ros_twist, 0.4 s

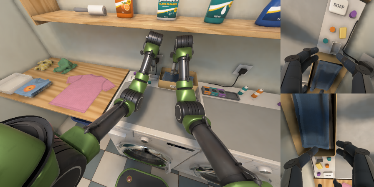R 777 -40 162, 7 1 -100, -100 -5 -7, 46, tips 0 -32 145, 12 31 147, -12 31 147. L 782 121 163, 7 2 -100, 98 21 7, 45, tips 0 32 145, 12 -30 147, -12 -30 147. Base. Camera 113 19 583, 66 19 -73, 27 -96 0

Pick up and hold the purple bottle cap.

right_twist: {linear: {x: 0.000, y: 0.006, z: 0.000}, angular: {x: 0.00, y: 0.00, z: 0.00}}
right_gripper: {position: 0.047}
right_thumb: {thumb_x: 0.000, thumb_y: 0.000, thumb_z: 0.000}
right_index: {index_x: 0.000, index_y: 0.000, index_z: 0.000}
right_middle: {middle_x: 0.000, middle_y: 0.000, middle_z: 0.000}
left_twist: {linear: {x: 0.000, y: 0.006, z: -0.001}, angular: {x: 0.00, y: 0.00, z: 0.00}}
left_gripper: {position: 0.045}
left_thumb: {thumb_x: 0.000, thumb_y: 0.000, thumb_z: 0.000}
left_index: {index_x: 0.000, index_y: 0.000, index_z: 0.000}
left_middle: {middle_x: 0.000, middle_y: 0.000, middle_z: 0.000}
cmd_vel: {linear: {x: 0.000, y: 0.001}, angular: {z: 0.002}}
